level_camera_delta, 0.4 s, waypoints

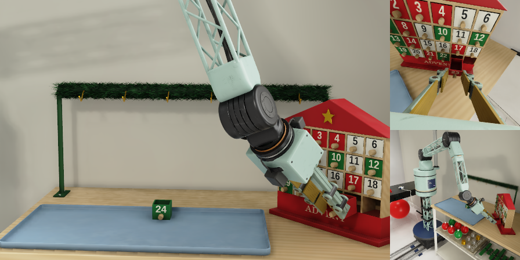R 299 360 1293, 59 66 47, 63 0 -78, 43. Base. Camera 448, 0 15 99, 100 -1 0

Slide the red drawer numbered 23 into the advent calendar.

R506500506501499500490 B500499500
